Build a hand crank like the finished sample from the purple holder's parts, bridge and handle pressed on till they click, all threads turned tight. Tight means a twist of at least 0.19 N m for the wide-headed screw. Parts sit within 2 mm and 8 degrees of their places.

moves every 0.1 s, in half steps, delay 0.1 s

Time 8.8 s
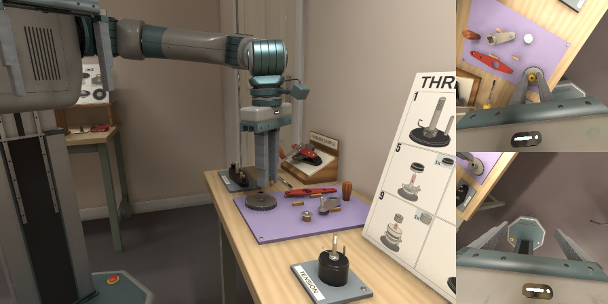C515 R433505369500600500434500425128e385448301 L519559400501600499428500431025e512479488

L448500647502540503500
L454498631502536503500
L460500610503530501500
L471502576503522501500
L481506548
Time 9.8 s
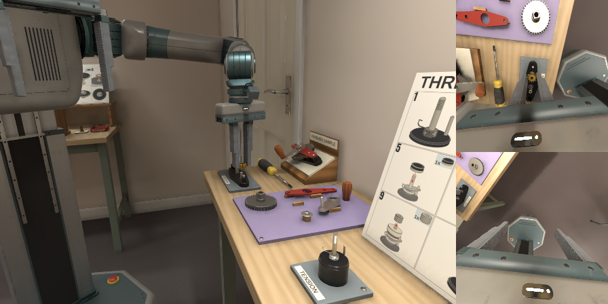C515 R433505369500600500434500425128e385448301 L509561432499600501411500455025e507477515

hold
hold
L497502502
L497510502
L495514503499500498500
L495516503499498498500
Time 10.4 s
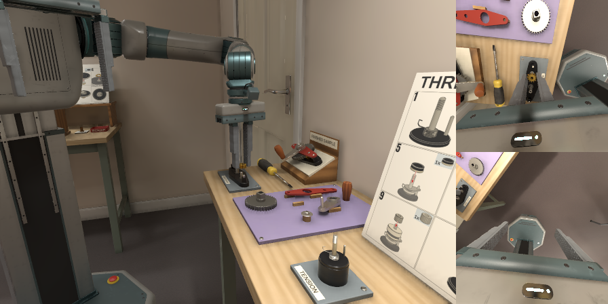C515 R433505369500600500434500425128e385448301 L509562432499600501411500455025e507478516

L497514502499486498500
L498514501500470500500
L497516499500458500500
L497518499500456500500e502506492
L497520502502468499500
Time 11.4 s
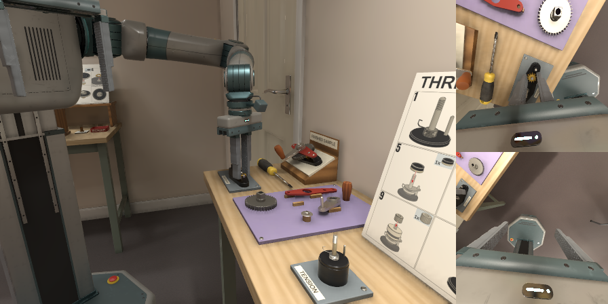C515 R433505369500600500434500425128e385448301 L509569433500600500426500433025e507480515

hold
L496498501500500500510
hold
L497498499
hold
hold
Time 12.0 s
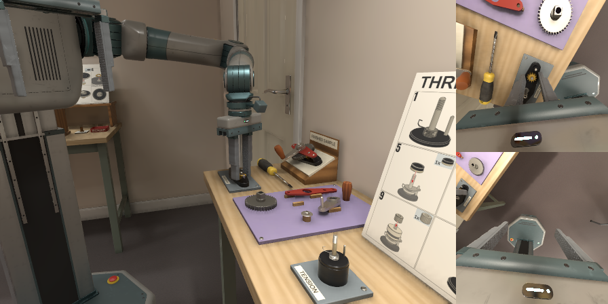C515 R433505369500600500434500425128e385448301 L508569433500600500426500433035e507480515

hold
L497484499
L498468497
L505448475500504500500
L511438447500508500497
L522452409500512500500
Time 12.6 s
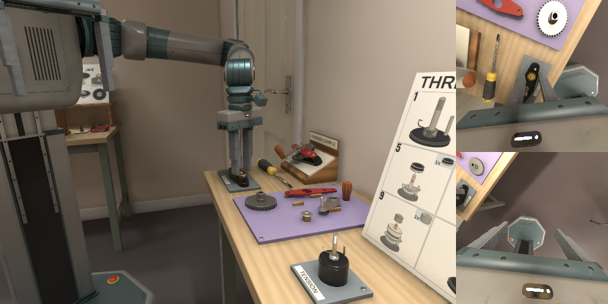C515 R433505369500600500434500425128e385448301 L509562429500600500425500434032e508479513

L527472381500516500500
L530492370500518500500e526504368
L530496375499518498500
L525496393499516498500
L519498413499512498500
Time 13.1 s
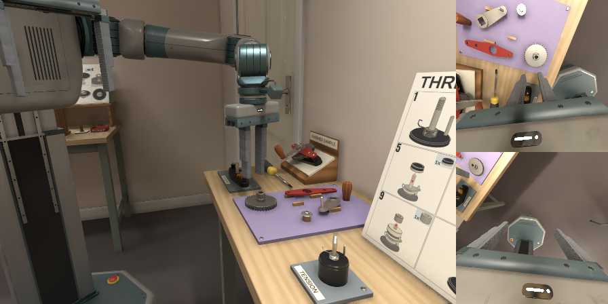C515 R433505369500600500434500425128e385448301 L516559404499600501418500443032e512479489

L514500441499508498500
L507504464499506498500
L502504484
hold
L497500499499500498500
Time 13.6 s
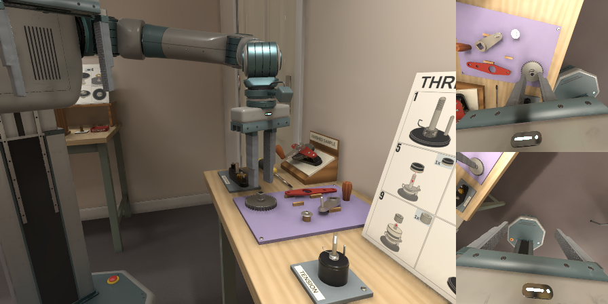C515 R433505369500600500434500425128e385448301 L518560396499600500415500447032e513480480

L497498499
hold
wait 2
L497508499
L497520499500498500500
L497532499
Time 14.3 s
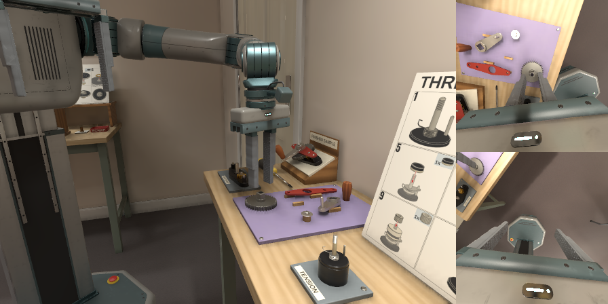C515 R433505369500600500434500425128e385448301 L518561396500600500415500447032e513481480

L497536499
L497530499
L498522501
L498512501
hold
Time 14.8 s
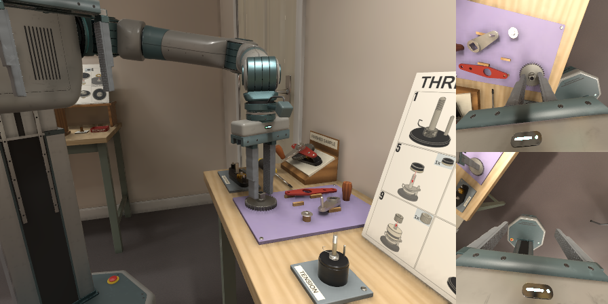C515 R433505369500600500434500425128e385448301 L518568396500600500416500446032e512484480

hold
hold
L496498501499500498468
hold
hold
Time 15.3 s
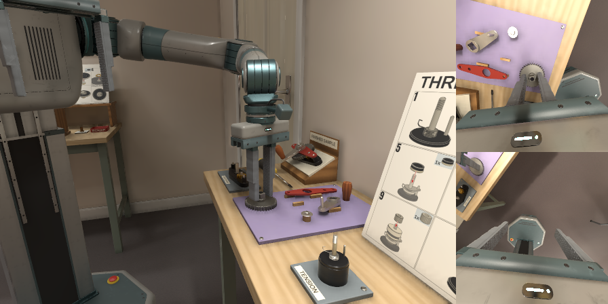C515 R433505369500600500434500425128e385448301 L518568396500600500416500446014e512484480

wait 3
L498480501
L498458504500498500500
L494426520500490500500e506462520
L486408545500478500500
L477424582500460500500
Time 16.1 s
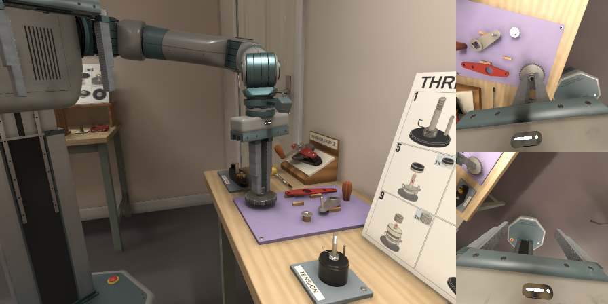C515 R433505369500600500434500425128e385448301 L517561398500600500417500444015e513479484

L468454612500448500500
L465482628501438502500
L464494634501436502500
L465496633501436502500
L465496628501438502500e464488617
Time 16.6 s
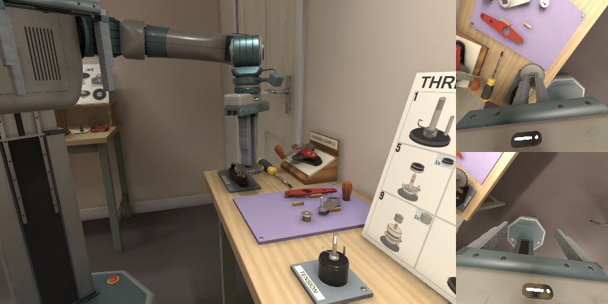C515 R433505369500600500434500425128e385448301 L512554422500600499445500416015e509476510

L467496613501446502500e464484602
L473496594501454502500
L481500565502468499500
R497498499 L488504539502480499500
L492504520
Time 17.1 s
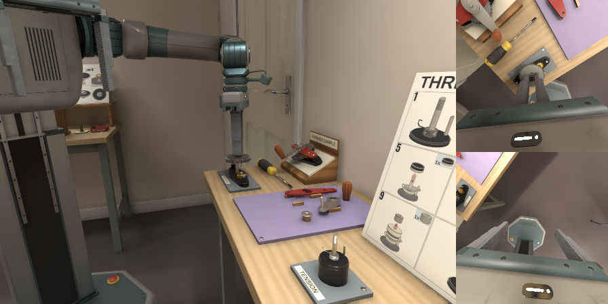C515 R433505369500600500434500425128e385448300 L506554443500600500477500403015e502474527

L496500508500496500500
hold
hold
L498502501
L498508501500498500500
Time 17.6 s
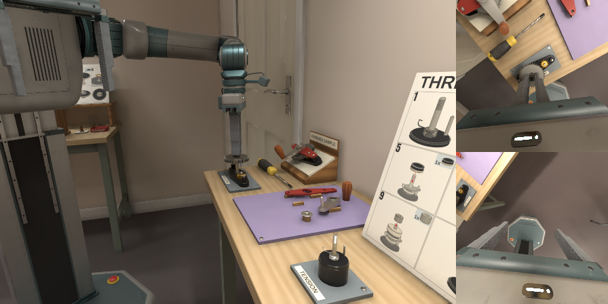C515 R433505369500600500434500425128e385448301 L506555444500600500480500402015e502474528

L498512501500484500500
L498512501500470500500
L497512499500458500500
L497516499500454500500
L497520499502452499500
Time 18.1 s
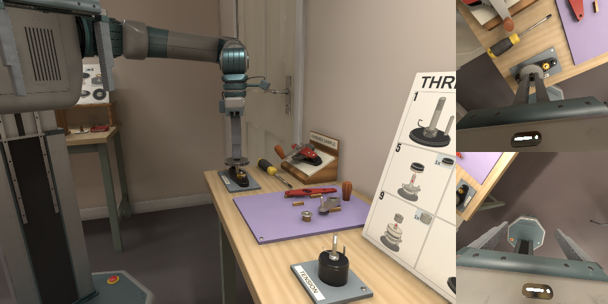C515 R433505369500600500434500425128e385448301 L506558444500600500497500400015e502476528

L497522499501456497500
L497522499499468498500
L497520499
L498516501
L498510501
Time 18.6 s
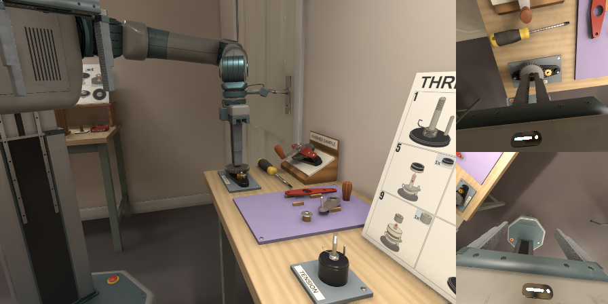C515 R433505369500600500434500425128e385448301 L506563444501600500522500402015e502478527

L497504499
hold
hold
L497498499500500500513
hold
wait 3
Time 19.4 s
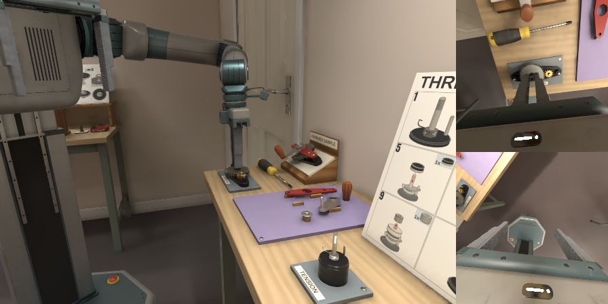C515 R433505369500600500434500425128e385448301 L506565444500600500522500402015e502478527

hold
hold
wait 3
L498482501
L502466496500500500515
L522452476501500502500
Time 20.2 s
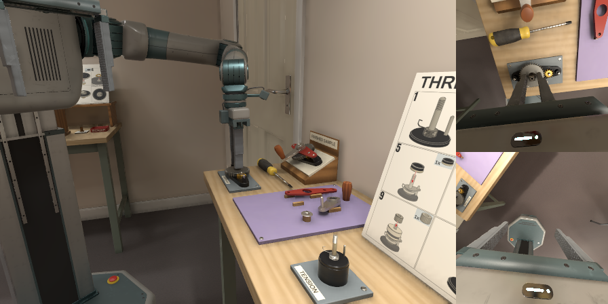C515 R433505369500600500434500425128e385448301 L506563444500600500522500402033e502478528

L547450448e525488447
L574462420501500504500e536494416
L592478399499500506500e541498394
L602492392499502506500
L603496391499502506500
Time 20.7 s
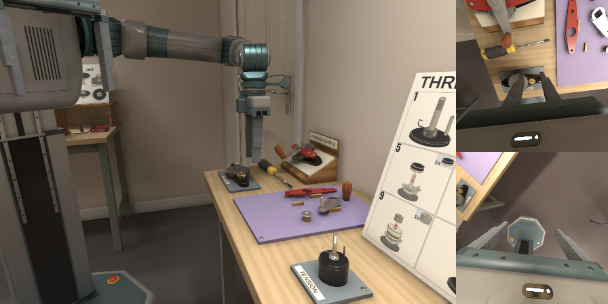C515 R433505369500600500434500425128e385448300 L521556428496600500522501402043e508477511

L602496392
L596498398499500503500
L581504413499500503500
L564510429
L539518458
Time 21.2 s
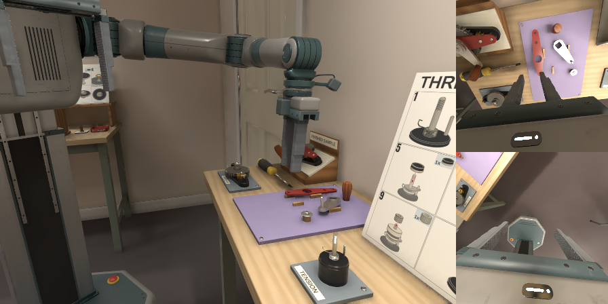C515 R433505369500600500434500425128e385448301 L541557408492600500521501402043e513479487

L518522481499500498500
L505518497
hold
hold
hold
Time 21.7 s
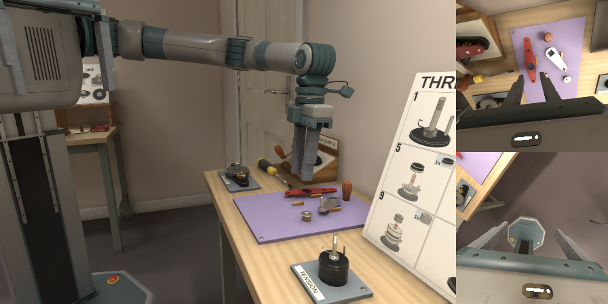C515 R433504369500600500434500425128e385448301 L544560406493600499521501402043e512481483

L497498499
hold
hold
L496512501e501502487
L493526500
L491542501
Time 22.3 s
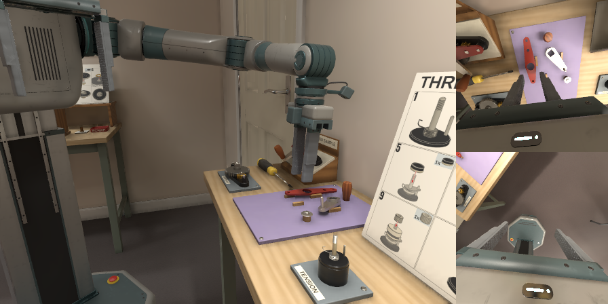C515 R433505369500600500434500425128e385448301 L543562406493600500521501402043e512481483

L493546500
L494542502
L496530501
L496516501
hold
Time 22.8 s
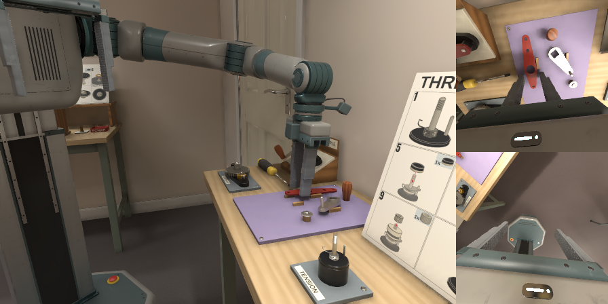C515 R433505369500600500434500425128e385448301 L543570406493600499521501402043e512485482

hold
hold
L497498499500500500460
L497498499500500500460
L497498499500500500462
hold
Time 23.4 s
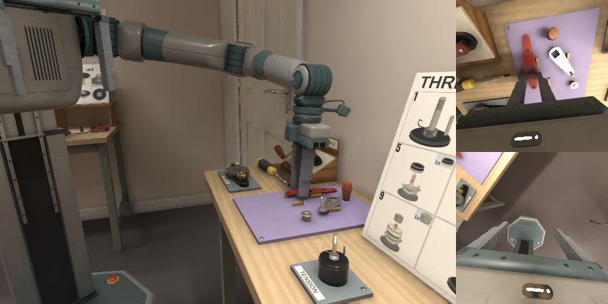C515 R433505369500600500434500425128e385448301 L543571406493600499521501402029e512486482

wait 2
L497482499
L496464501
L491430508500508500500
L482410519499520498500
L463420539497540499500e502460554
